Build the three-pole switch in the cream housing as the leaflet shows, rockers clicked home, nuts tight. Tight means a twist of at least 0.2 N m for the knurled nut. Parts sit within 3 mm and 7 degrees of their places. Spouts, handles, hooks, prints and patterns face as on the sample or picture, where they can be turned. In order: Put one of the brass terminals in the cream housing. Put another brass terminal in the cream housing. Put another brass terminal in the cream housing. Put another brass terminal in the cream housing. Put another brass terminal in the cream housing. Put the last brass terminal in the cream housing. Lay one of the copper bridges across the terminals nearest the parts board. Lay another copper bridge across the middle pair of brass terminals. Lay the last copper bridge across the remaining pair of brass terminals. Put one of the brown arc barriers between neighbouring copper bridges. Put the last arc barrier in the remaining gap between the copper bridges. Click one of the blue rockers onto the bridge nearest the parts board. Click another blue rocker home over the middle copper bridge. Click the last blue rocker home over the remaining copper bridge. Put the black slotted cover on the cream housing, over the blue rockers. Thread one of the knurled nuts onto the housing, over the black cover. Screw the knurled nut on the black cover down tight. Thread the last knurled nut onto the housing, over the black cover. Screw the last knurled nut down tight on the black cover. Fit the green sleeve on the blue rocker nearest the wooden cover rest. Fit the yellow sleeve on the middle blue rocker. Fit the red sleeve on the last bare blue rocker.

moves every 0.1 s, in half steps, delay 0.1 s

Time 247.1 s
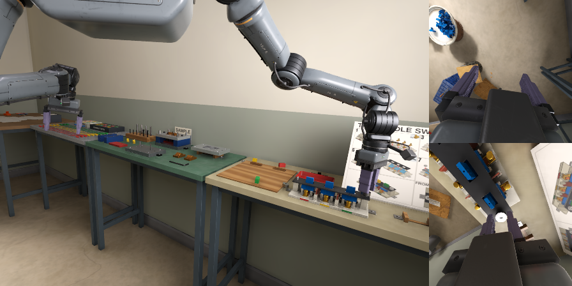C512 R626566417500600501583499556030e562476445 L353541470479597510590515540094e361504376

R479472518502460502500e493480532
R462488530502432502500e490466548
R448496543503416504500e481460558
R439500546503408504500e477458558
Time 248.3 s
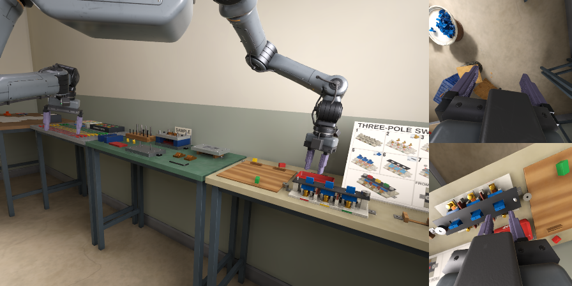C512 R592561444492600505422491562036e543460473 L353541469479597510590515540094e361504376

R441502548512406498500e449494524
R444504543512410498500e446508517
R457516533508426499500e455518507
R471532523506448499500
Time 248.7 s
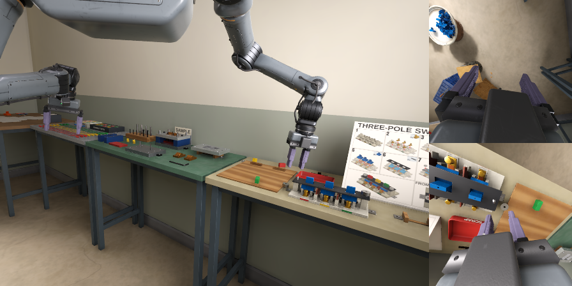C512 R579562454490599507401490497036e530459479 L353541470479597510590515540094e361504376

R486542512504472499500
R496542503
R500530500
R500518500
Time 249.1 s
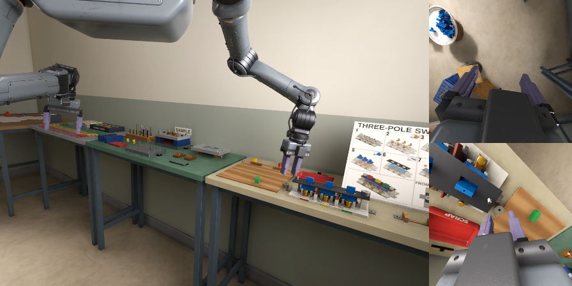C512 R576571456489599507403490479036e526464478 L353541470479597510590515540094e361504376

R500510500
R500506500
hold
hold
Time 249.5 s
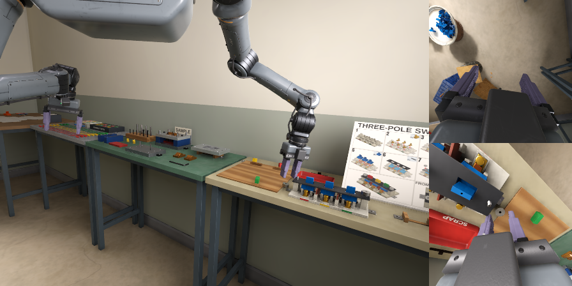C512 R576573457489599507403490479036e527466477 L353541470479597510590515540094e361504376

R500500500
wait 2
R500504502
R500508502502500500500
R498518502
R498528502
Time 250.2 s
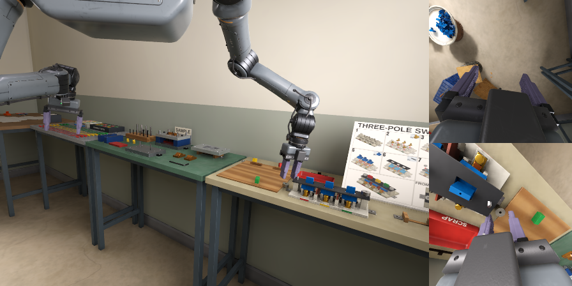C512 R576574457489599508403491479036e527466476 L353541470479597510590515540094e361504376

R496534503
R496532503
R498522502
R500512500
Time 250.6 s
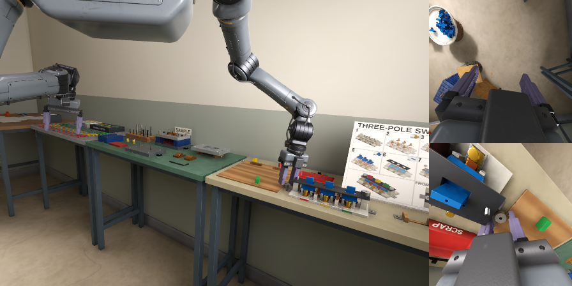C512 R576581458489599508403490479036e527469474 L353541470479597510590515540094e361504376

R500504500
hold
R500500500500500500464
hold
hold
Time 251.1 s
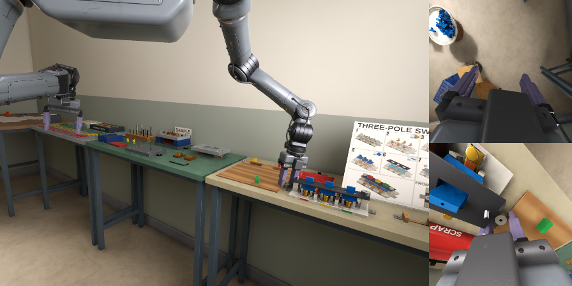C512 R576582458489599508403491479036e527470474 L353541470479597510590515540094e361504376

hold
hold
hold
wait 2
R500492500
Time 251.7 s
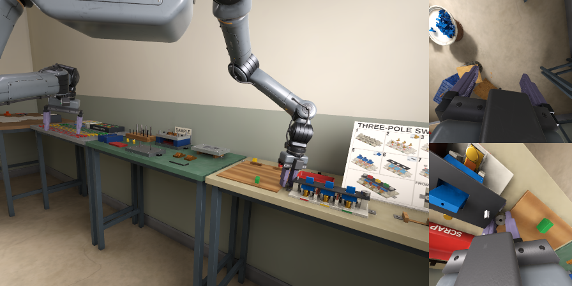C512 R576582457489599508403491479023e527470474 L353541470479597510590515540094e361504376

R500480500
R500462502
R498444500
R500432500
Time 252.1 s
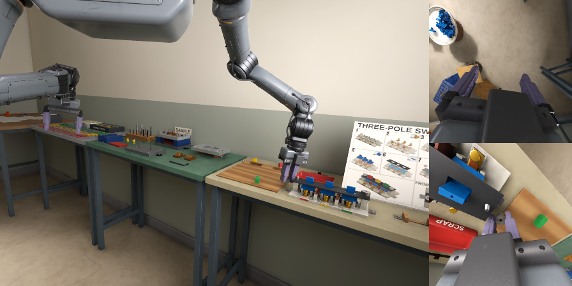C512 R576576457489599508403491479023e526468475 L353541470479597510590515540094e361504376

R500432500500496500500
R502444498502480498500e499466516
R503460495501462496500e506466513
R506480489503436493500e512470510
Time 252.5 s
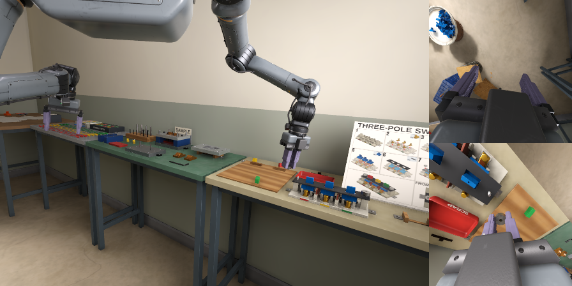C512 R576562457490599508405493468023e525461480 L353541470479597510590515540094e361504376

R508494485505414491500e502496502
R509500482507404491500e496508499
R507500483505400491500e495510497
R510500484505400491500e491514495
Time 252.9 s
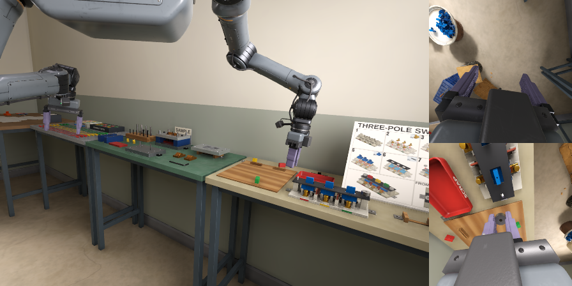C512 R577561454492600505444500417023e525458481 L352541469479597510590515540094e361504376

R510500484503400491500e493510497
R509502482501402492500e489516496
R509500482501402492500e491514495
R507500483501400494500e493510497
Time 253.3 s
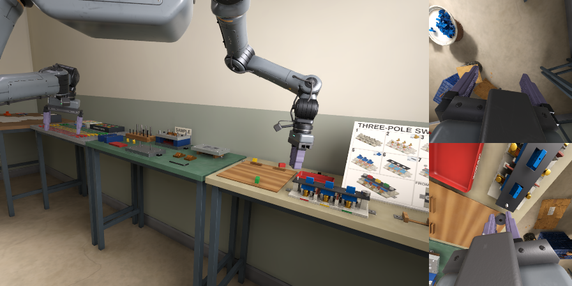C512 R580561450496600502518503402023e524461480 L353541470479597510590515540094e361504376

R510500484499402494500e489522492
R508506487499414494500e484530488
R504512489499430496500
R503514493500456498500
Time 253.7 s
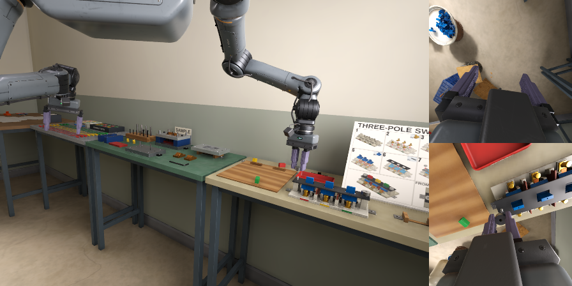C512 R581561447499600500577501436023e521466478 L353541470479597510590515540094e361504376

R502514498500482498500
R502510500
R500508500
R500504500500500500500
